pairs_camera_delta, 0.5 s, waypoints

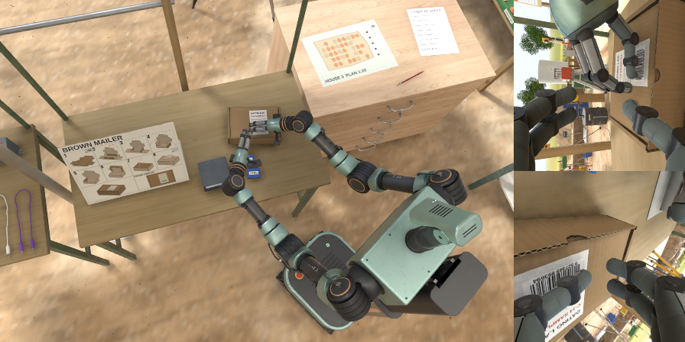R -10 -180 1649, -79 5 62, -62 0 -79, 14, tips 0 -16 145, 12 15 146, -12 15 146. L -36 -133 1563, 22 -79 58, -4 59 81, 44, tips 0 31 146, 12 -30 147, -12 -30 147. Base. Camera 1601, 6 -32 -95

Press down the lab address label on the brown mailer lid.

R: position x=+35 y=-11 z=-75 rotation rx=+0.0 ry=-0.1 rz=+0.0 grip=+1 thumb thumb_x=+0 thumb_y=+0 thumb_z=+1 index index_x=+0 index_y=+0 index_z=+0 middle middle_x=+0 middle_y=+0 middle_z=+0 | L: position x=+1 y=+0 z=-1 grip=+1 thumb thumb_x=+0 thumb_y=+0 thumb_z=+0 index index_x=+0 index_y=+0 index_z=+0 middle middle_x=+0 middle_y=+0 middle_z=+0 | base forward=+0 left=+0 turn_left=+0.0
